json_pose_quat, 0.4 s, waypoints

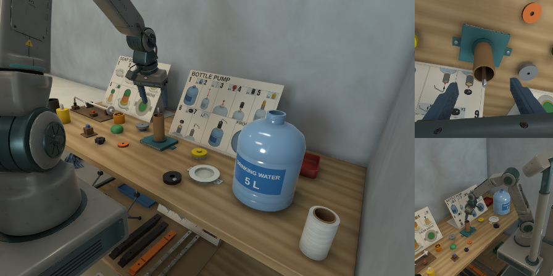R 522 142 180, 29 9 -95, -30 96 0, 74. Base. Camera -71 -474 429, 76 49 -42, 56 -83 5
{"arm": {"position": [0.522, 0.142, 0.180], "rotation": [0.150, -0.148, 0.977, 0.021], "gripper": 0.074}, "base": [0.000, 0.000, 0.000]}

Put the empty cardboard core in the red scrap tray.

{"arm": {"position": [0.544, 0.148, 0.106], "rotation": [0.149, -0.148, 0.977, 0.021]}}
